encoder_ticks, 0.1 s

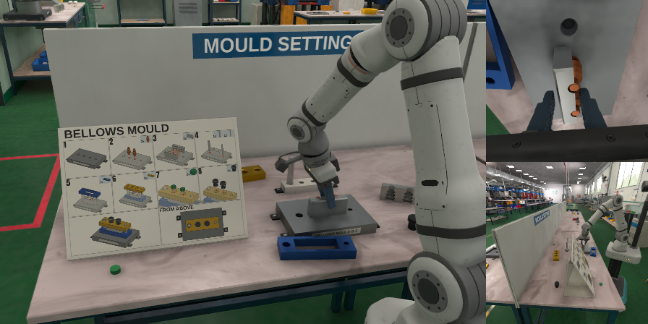R joints 51 18 120 -26 49 122, 267 -370 75, -31 -16 -94, 44 -90 1, 32. Torso joints 436. Base. Camera 279 595 622, 19 -88 -43, -97 -22 2
2624,2252,3418,1749,2608,3433,32,436,0,0,2048

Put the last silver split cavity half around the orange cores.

2624,2248,3416,1750,2613,3430,32,436,0,0,2048
